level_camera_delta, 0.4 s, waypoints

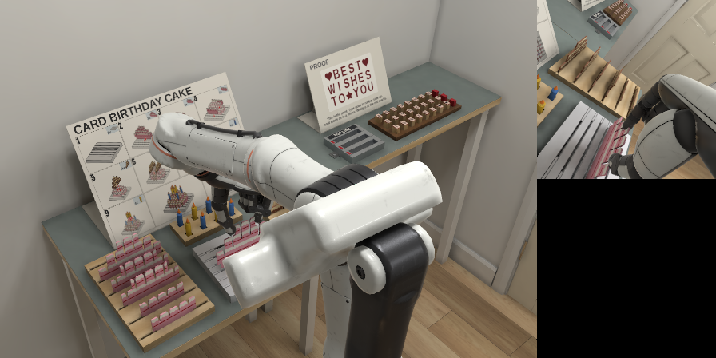R -48 836 910, 3 100 -5, 83 0 55, 27, tips 21 33 177, 21 99 178, 9 64 89, -14 60 80, -31 60 72. Base. Camera 973, 0 62 78, 100 0 0

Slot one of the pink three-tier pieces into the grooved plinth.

R501508500500499502484t501509498i501492498m500500500r500500500l501500500 B500500500
